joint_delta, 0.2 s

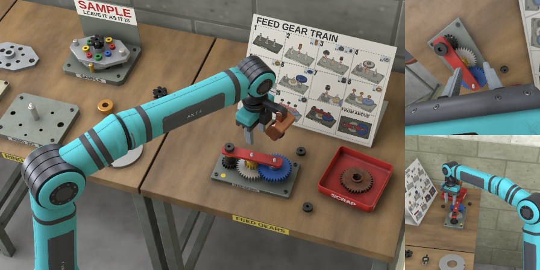R joints 37 8 88 0 85 71, 597 -409 129, 0 1 -100, 95 -32 -1, 44. Camera -524 -809 1565, 57 29 -77, 36 -93 -8

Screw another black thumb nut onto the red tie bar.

R519559425500513171500
